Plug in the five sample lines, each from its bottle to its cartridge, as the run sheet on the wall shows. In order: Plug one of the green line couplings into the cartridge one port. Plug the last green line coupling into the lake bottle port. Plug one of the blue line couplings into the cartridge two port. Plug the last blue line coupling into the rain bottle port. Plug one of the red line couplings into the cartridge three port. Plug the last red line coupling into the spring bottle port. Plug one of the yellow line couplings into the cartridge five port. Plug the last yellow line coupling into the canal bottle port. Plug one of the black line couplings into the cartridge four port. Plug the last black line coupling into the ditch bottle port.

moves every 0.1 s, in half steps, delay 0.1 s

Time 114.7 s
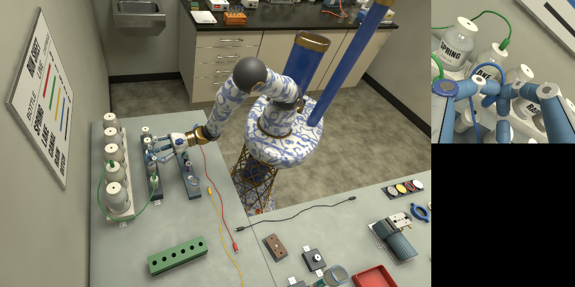C548 R458680392409517463460488591001t500487634i501502634m491506632e534591400

R500500500e465486575
Re482492541
Rm507496495
Rt500506496i493495494m504497497
Rt500505497i494496496m503498498
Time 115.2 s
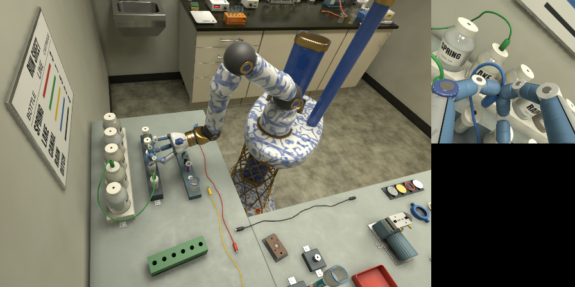C548 R457679392409518462460488591001t500487634i501502634m491506632e527588414

R500502500
R500510500i494496495
R499522499501500499500
R499528499
R501524499
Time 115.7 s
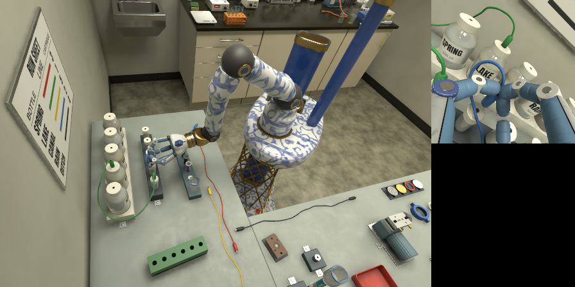C548 R457682392409518462460488591002t500487634i501502634m490506632e525590414

R501516501
R500512500
R500514500
R500516500t500506496i493495494m504497497
R500514500t500507495m505496496
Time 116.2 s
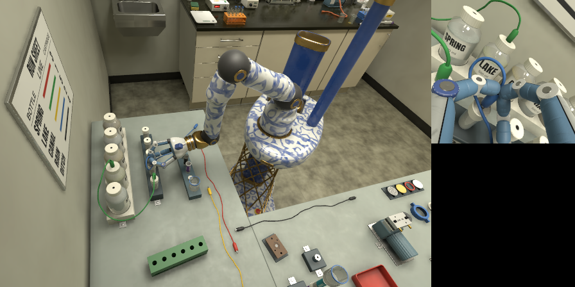C548 R457686392409518462460488591002t500487634i501502634m490506632e523594412

Ri492494493m506496496
Rt500508494i491494492m507495495
Rt500509494i490493491m508495494
Rt500510493i488492489m509494493
R501516501t500516488i481488480m517489485
R499524501t500523480i474484467m524485474
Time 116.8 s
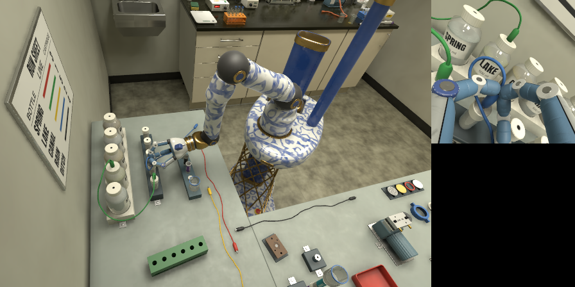C548 R457686392409518462460488591001t500487634i501502634m491506632e522595412

R499530501t500524479i473484465m524485472
R499530501
R499528501m524485473
R500528503i473484467
R501526501
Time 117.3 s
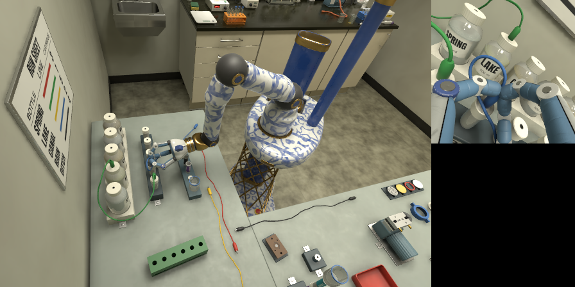C548 R457688392409516462460488591000t500488633i502502633m492506632e521597412

R501526501
R501522501
R499518501
R499514501
R499510501
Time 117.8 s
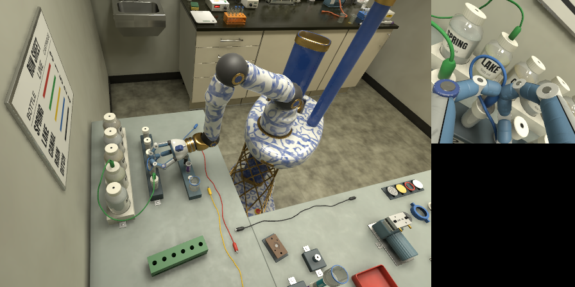C548 R458688392409517462460489591000t500488633i501502633m492507632e521596412

R499504501
R499500501
hold
R499502501m524485473
hold
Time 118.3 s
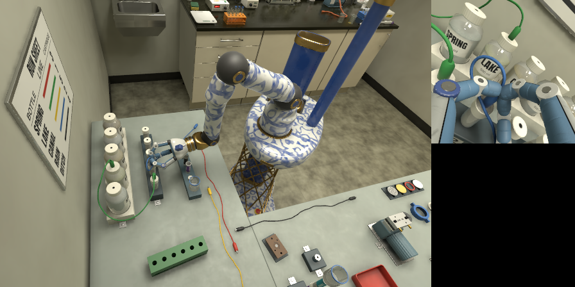C548 R458687392409518462460488591000t500489633i501501632m493505632e522595412

hold
Rt500521482i475485470m522486475
R499500501t500511489i487492484m513491486
R501498501t500496497i507504497m497501497
R509494506t500488501i518510500m488506501
R526484514t500487502i521510501
R537478525501500496500t500491501i514508502
R532482536514500477500t500498499i505503501
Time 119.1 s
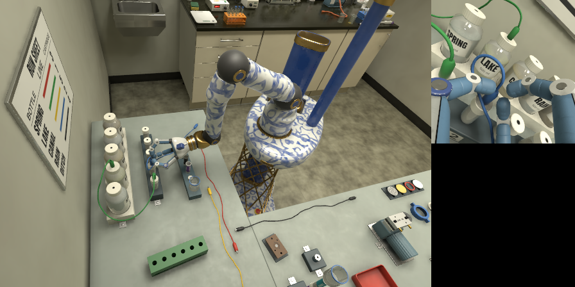C548 R460686393409519462460488591022t500479633i515509631m484509632e523593413

R522490546529502456500
R523496553538502442500t500501500
R532500556542500437500
R539504560543498433500
R545508566542494432500
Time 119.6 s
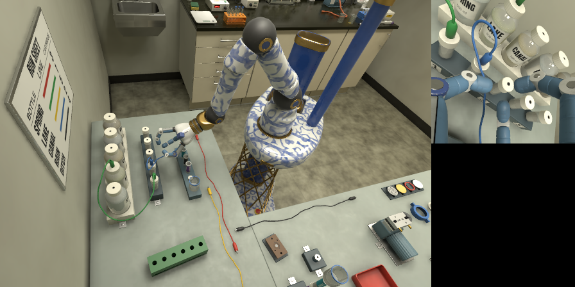C548 R468685405424558472455482587030t500477633i520512632m481511633e541571423

R542512574539490435500
R533514586539488437500
R534516600536482440500e471508592
R538520607529474442500e466518578
R544526613522470452500e468522567
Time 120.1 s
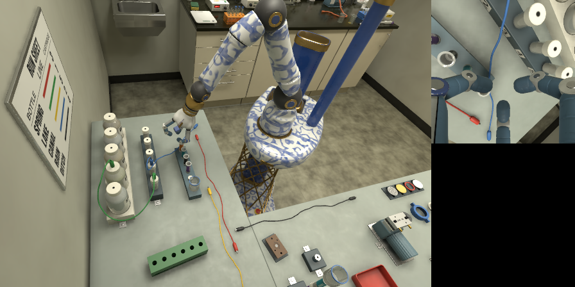C548 R479689428469595497436482575030t500477633i520512632m481511633e546564443

R544528615515470464500
R545528620510470476500
R548530620507470482500
R547534618506470489500
R544538613503470494500
